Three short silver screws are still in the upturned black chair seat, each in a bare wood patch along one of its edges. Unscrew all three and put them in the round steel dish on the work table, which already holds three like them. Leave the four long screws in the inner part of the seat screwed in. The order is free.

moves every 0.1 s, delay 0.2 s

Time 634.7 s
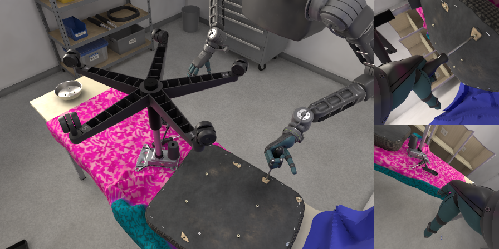C545 R517718560499600500420499440096t515488623i521606624m504606625r487607622e539616648 L581696392504522403598478499019t498500623i520465572m505466571r491471567e680646469

L513504508499463499500e459527512
L513504509498463499500e461525496
L512504511498463498500e460524487
L510504513499463498500e459522482
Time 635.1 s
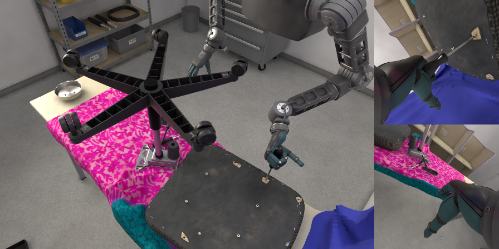C545 R517718560499600500420499440096t515488623i521606624m504606625r487607622e539616648 L589696394553523418584478549019t498500623i520465572m505466571r491471567e664658482

L506503510499473498500e469514485
L502503506
hold
L500504502499499498500
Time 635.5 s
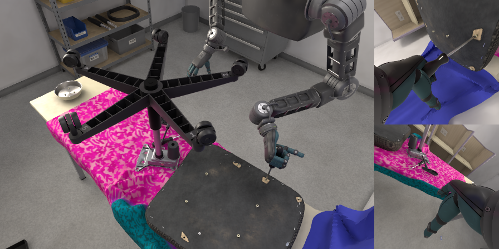C545 R517718560499600500420499440096t515488623i521606624m504606625r487607622e539616648 L593696400582523447557478579019t498500623i520465572m505466571r491471567e650666476

Li500501503m500501503r500501503
L500504501i500501504m500499507r500499507
Li500500504m500498508r500499508
Li500500504m500498508r500498508
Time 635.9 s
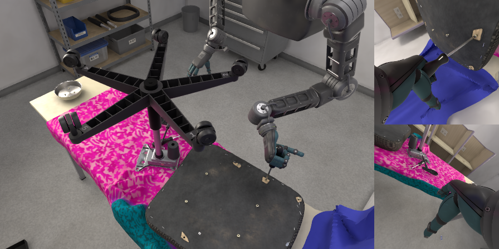C545 R517718560499600500420499440096t515488623i521606624m504606625r487607622e539616648 L594696400583523448556478580018t498500623i519466574m505467573r491471569e649667476

Li500501503m500501504r500500505
Lm500502502r500501503
Li500502502m500503501r500502501
Li500501502m500501500r500501500
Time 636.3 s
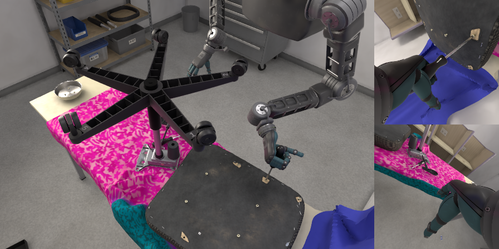C545 R517718560499600500420499440096t515488623i521606624m504606625r487607622e539616648 L594697400583521448555478580019t498500623i519467579m505466582r491470578e649667476

Li500501503
Li500501503r500499499
Li500501503
Li500501503
hold
Li500500501m500499501
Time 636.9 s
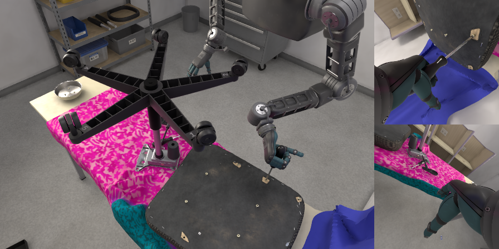C545 R517718560499600500420500440096t515488623i521606624m504606625r487607622e539616648 L594697400583521448555478580017t498500623i519469584m505467582r491470578e649667476

Lr500499500e497501509
L499500500e491502522
Le487501530
Le485500531
L500500500e484499530
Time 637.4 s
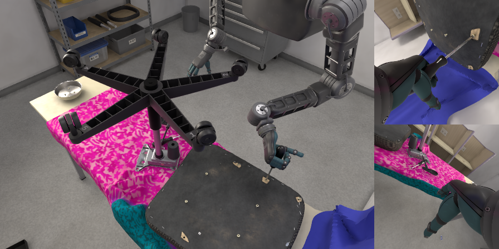C545 R517718560499600500420499440096t515488623i521606624m504606625r487607622e539616648 L594697400583521448555478580017t498500623i519469585m505467583r491470578e647667480

Le483498530
L499500500500501501500e484496527
L496499496500513500500e517494503
L493499490499529500500e553489481
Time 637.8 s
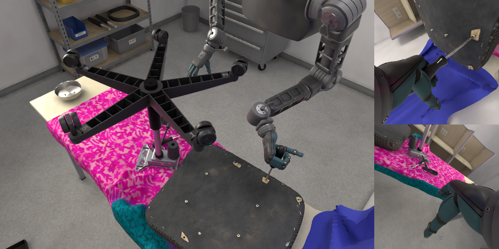C545 R517718560499600500420499440096t515488623i521606624m504606625r487607622e539616648 L594697400583520449555477580017t498500623i519469585m505467583r491469578e640667493

L492499487499539499500e569481471
L488500489500543500500e567473468
L483500492500544500500e562468464
L483499494500544500500e555464456
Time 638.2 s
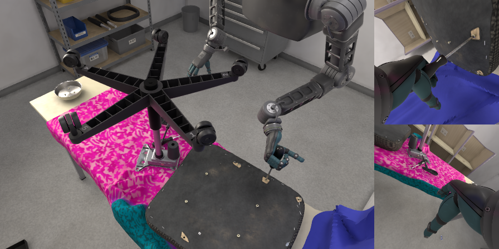C545 R517718560499600500420500440096t515488623i521606624m504606625r487607622e539616648 L591697396566520428575478563017t498500623i519469585m505467583r491469578e655662490

L482499497500544500500e547462450
L481499500500545501500
L482499502500540501500
L486500505501533500500
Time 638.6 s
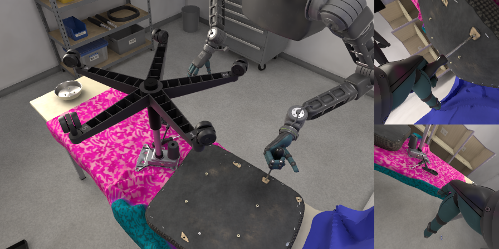C545 R517718560499600500420500440096t515488623i521606624m504606625r487607622e539616648 L580696392503520402597477498017t498500623i519469585m505467583r491469578e678648472

L489501506501528499500
L490501507500528500500
L488499508500535500500
L487498511500541500500
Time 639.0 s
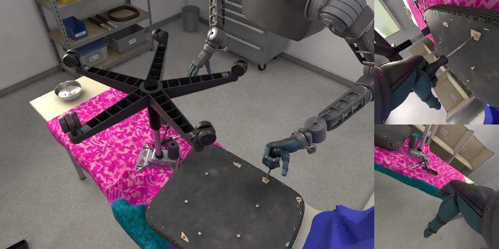C545 R517718561499600500420500440096t515488623i521606624m504606625r487607622e539616648 L572696394454521414584477450017t498500623i519469585m505467583r491469578e680646473

L489498513499544500500
L491499516500544501500
L493499518500544500500
L496499518500544500500
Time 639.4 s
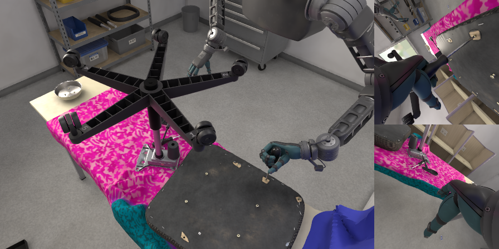C545 R517718560499600500420499440096t515488623i521606624m504606625r487607622e539616648 L566696400415521451544477413017t498500623i519469585m505467583r491469578e677648458

L500499518500545499500
L503499515500539499500
L503500508499523499500
hold
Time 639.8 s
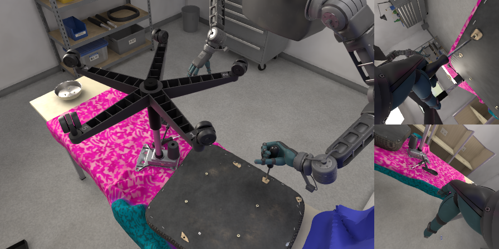C545 R517718560499600500420499440096t515488623i521606624m504606625r487607622e539616648 L563696411403520512483477404017t498500623i519469585m505466583r491469578e667646434

hold
hold
Li500500498m500500498r500500498
Li499500496m500502492r500502492
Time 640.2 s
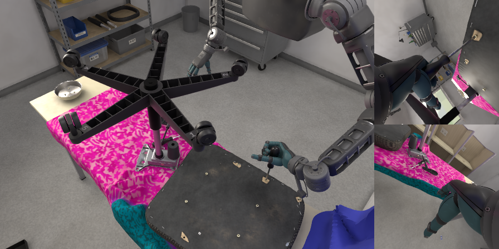C545 R517718560499600500420500440096t515488623i521606624m504606625r487607622e539616648 L564696414407521532464477410017t498500623i519469585m505466583r491469578e662645428

Li499500496
Li500500496m500501493r500501492
Li500500496m500499495r500500495
Lr501500494
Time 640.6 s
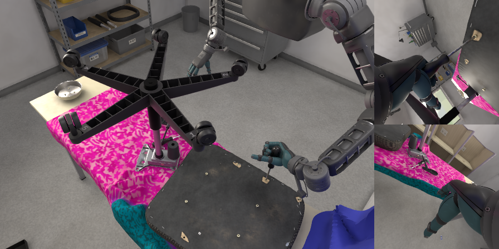C545 R517718560499600500420500440096t515488623i521606624m504606625r487607622e539616648 L564696414407521532464477410016t498500623i519469582m505468576r491471571e662645428

Li500499497m500498497r501500494
Li500499497m500499496r501500494
hold
Li500498497m500499496
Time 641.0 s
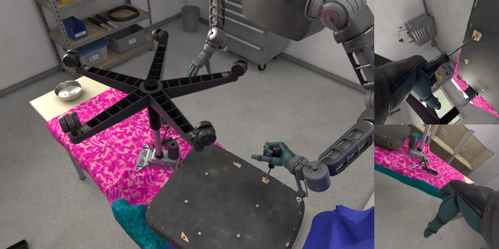C545 R517718560499600500420500440096t515488623i521606624m504606625r487607622e539616648 L564696414407521532464477410017t498500623i519469578m505467573r491471568e662645428

hold
Li501498497
hold
L499500499500498500500
L498501495501485500500i500498497
L497502490501472501500
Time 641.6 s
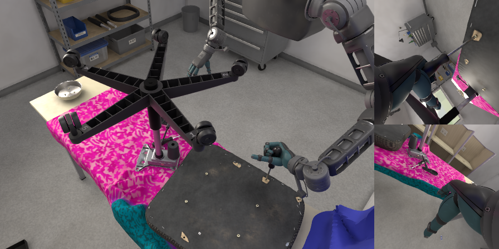C545 R517718560499600500420500440096t515488623i521606624m504606625r487607622e539616648 L564696414407521532464477410018t498500623i520466573m505467571r492472567e662645428

L499502487501466500500
L501502485501464500500e525505545
L503502485500463501500e522507551
L505502486500463501500e517507552
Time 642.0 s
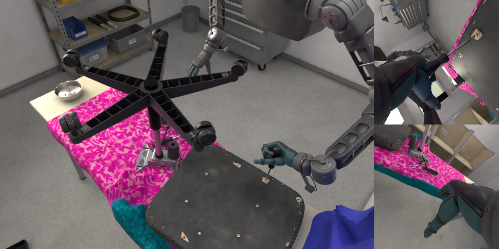C545 R517718560499600500420500440096t515488623i521606624m504606625r487607622e539616648 L563696409402521500495478403019t498500623i520465572m505467571r492471567e670645437

L507503487500463501500
L509503488500463501500
L511503490500463501500
L512504491500464501500
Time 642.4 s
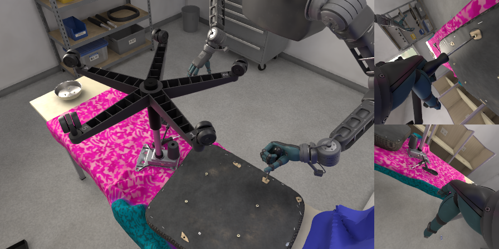C545 R517718560499600500420500440096t515488623i521606624m504606625r487607622e539616648 L565696400416522451545478413019t498500623i519465572m505467571r492471567e678647457

L512504493499466500500
L511504495499469500500
L512503496498470501500e506492487
L514503497498467501500e494507503
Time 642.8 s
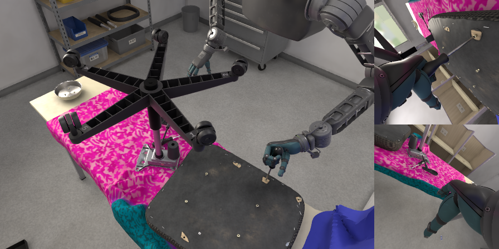C545 R517718560499600500420499440096t515488623i521606624m504606625r487607622e539616648 L571696394451522416581478447019t498500623i519465572m505467571r492471567e681645469

L513504500499464501500e481526531
L513504503498463500500
L514504504498463499500
L514504506498463500500
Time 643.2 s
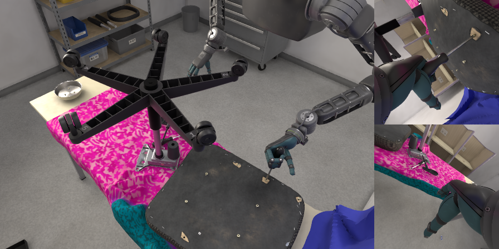C545 R517719560499600500420500440096t515488623i521606624m504606625r487607622e539616648 L579696392494523403597478489019t498500623i519465572m505467571r492471567e682644465

L513504508498463500500e456531528
L512504509499463499500e460527503
L512504510498463498500e460524490
L511504512498463498500e458522485
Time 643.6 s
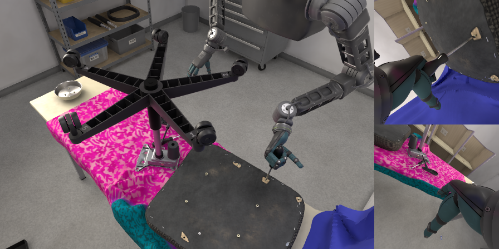C545 R517718560499600500420499440096t515488623i521606624m504606625r487607622e539616648 L587696394544523413589478539019t498500623i519465572m505467571r491471567e666658482

L508504512499470498500e464517484
L503504507499483498500e479510490
hold
hold
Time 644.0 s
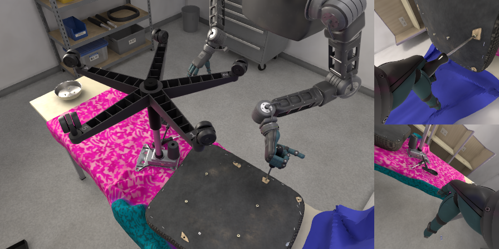C545 R517718560499600500420499440096t515488623i521606624m504606625r487607622e539616648 L593696399580523444560477577019t498500623i519465572m505467571r491471567e651666477

hold
Li500501503m500500506r500499507
Li500501504m500498508
Li501500504r500499508
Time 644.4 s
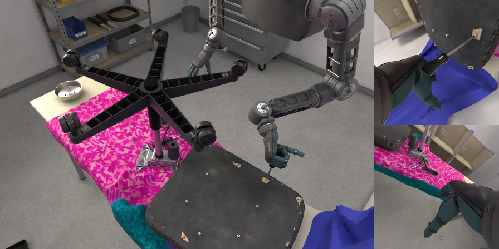C545 R517718560499600500420499440096t515488623i521606624m504606625r487607622e539616648 L594696400582523448556477580019t498500623i519465572m505467571r491471567e650667476

L499501500i501500504m500499506r500499507
Li500501503m500502502r500501503
Lm500502502r500501503
Li499502502m500502501r500501501
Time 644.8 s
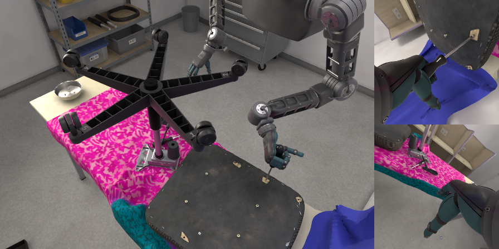C545 R517718560499600500420500440096t515488623i521606624m504606625r487607622e539616649 L594697400583522448556477580019t498500623i520466576m505465578r491471574e649667476

Li500502502
Li500501503m501500501r500499500
Li500501503
Li500501503r500498499
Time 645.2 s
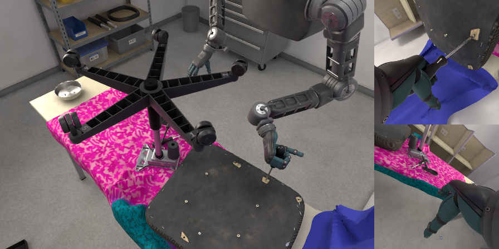C545 R517718560499600500420500440096t515488623i521606624m504606625r487607622e539616649 L594697400583521448556477580017t498500623i520468582m506467582r491471578e649667476

Li500501503
hold
Le495501513
L499500500e489501526
Le486501532
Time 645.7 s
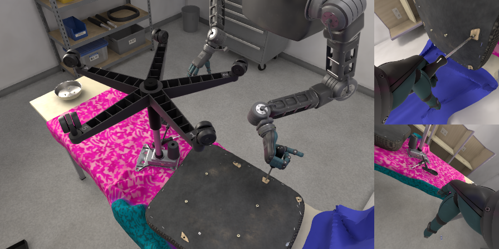C545 R517718560499600500420500440096t515488623i521606624m504606625r487607622e539616648 L594697400583521448556477580017t498500623i519469585m506467582r491469577e649667476

Le485500531
L500500500e484499530
Le482497530
L498500499499504501500e492496522
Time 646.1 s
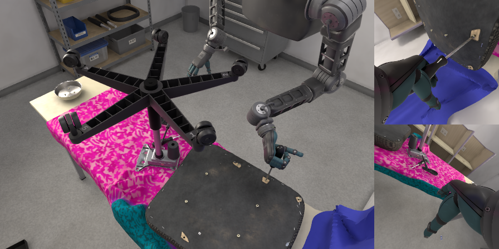C545 R517718560499600500420499440096t515488623i521606624m504606625r487607622e539616648 L594697400583521449555477580017t498500623i519469585m506467582r491469577e643667487

L495500494499518501500e529493496
L493499489499532500500e560486477
L491499488499541499500e570477468
L486500490500543500500e566471467
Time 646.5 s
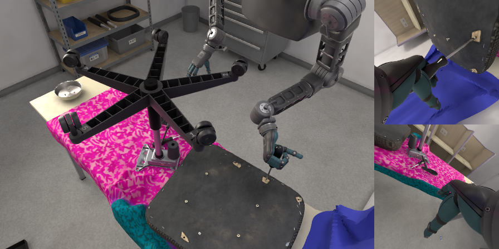C545 R517718561499600500420499440096t515488623i521606624m504606625r487607622e539616649 L591697398573521435568478570017t498500623i519469585m506467582r491469577e643666494

L483500493500544500500e559467462
L483499495500544500500
L482499498500545500500
L481499500500544501500
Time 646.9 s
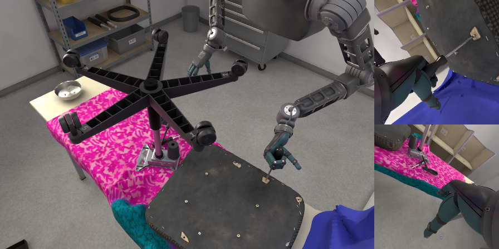C545 R517718560499600500420500440096t515488623i521606624m504606625r487607622e539616648 L583696393521520404596477516017t498500623i519469585m506467582r491469577e670655481

L484499503500536501500
L489501505500527500500e490512527
L491502506500523499500e482519530
L491501505500523500500e487513510
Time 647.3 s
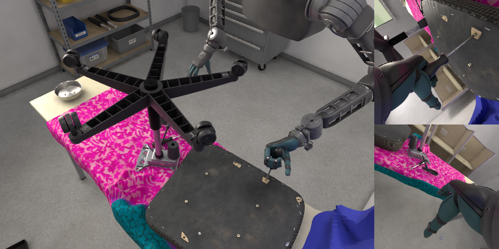C545 R517719560499600500420500440096t515488623i521606624m504606625r487607622e539616649 L574696393466520408590478462017t498500623i519469585m506467582r491469577e682644469

L490499506500529500500e494506483
L488498509500537500500e500499456
L488498513500543500500e499495442
L489498514500544500500
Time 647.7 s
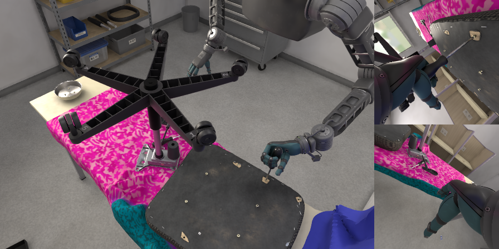C545 R517718560499600500420500440096t515488623i521606624m504606625r487607622e539616649 L570696396439520424573477435017t498500623i519469585m506467582r491469577e677649473

L492499517500544500500
L495499518500544500500
L499499518499544500500
L502499517499543499500
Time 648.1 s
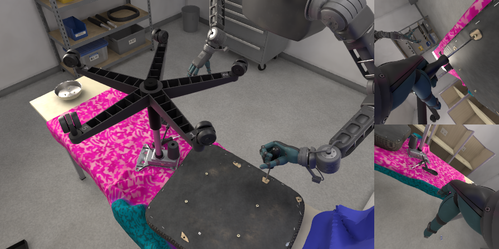C545 R517718560499600500420499440096t515488623i521606624m504606625r487607622e539616649 L563696406404520482513477403017t498500623i519469585m506467582r491469577e674648449

L503500512500530499500
L501501505500513499500
L501502503
hold
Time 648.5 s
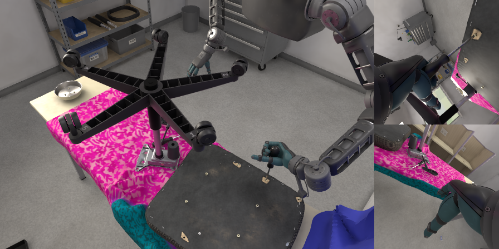C545 R517718560499600500420499440096t515488623i521606624m504606625r487607622e539616649 L564696414407520531465477409017t498500623i519469585m506467582r491469577e663645429

hold
Li500500496m499501493r500502493
Lm499502493r500502492
Li499500496m500501493r500502492
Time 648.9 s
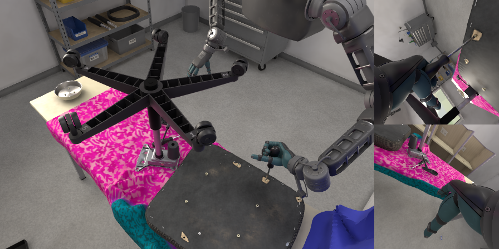C545 R517718560499600500420499440096t515488623i521606624m504606625r487607622e539616648 L564696414407521532464477410017t498500623i519469585m506467582r491469577e662645428

Li500499496m500500495r500500495
Lm500499496r499499495
Li500499497m500498497r499499495
Li500499497m500498497r499500495
